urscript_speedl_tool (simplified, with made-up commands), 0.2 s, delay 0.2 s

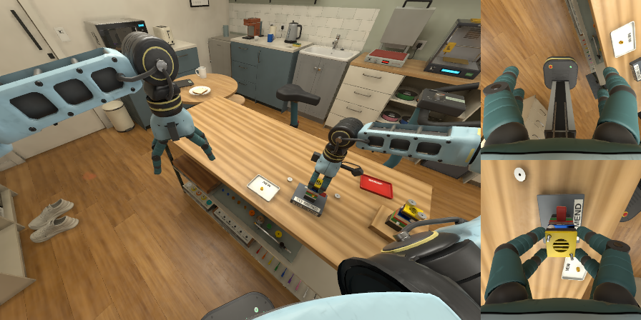R 281 483 358, 0 100 0, -56 0 -83, 40, tips 18 -27 131, 19 28 131, -19 28 131, -19 -28 131. L -143 295 297, 0 100 0, 94 0 35, 112, tips 19 66 131, 19 -66 131, -19 -66 131, -19 66 131. Base. Camera 607, 0 71 70, 100 0 0

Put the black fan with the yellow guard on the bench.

right: speedl(in_tool([0.000, -0.001, -0.097, 0.00, 0.00, 0.00]), a=5)
right: rq_move(203)
right: set_thumb([0.000, 0.000, 0.000])
right: set_index([0.000, 0.000, 0.000])
right: set_middle([0.000, 0.000, 0.000])
right: set_ring([0.000, 0.000, 0.000])
left: speedl(in_tool([0.000, 0.000, 0.000, 0.00, 0.00, 0.00]), a=5)
left: rq_move(0)
left: set_thumb([0.000, 0.000, 0.000])
left: set_index([0.000, 0.000, 0.000])
left: set_middle([0.000, 0.000, 0.000])
left: set_ring([0.000, 0.000, 0.000])
set_base([0.000, 0.000, 0.00])
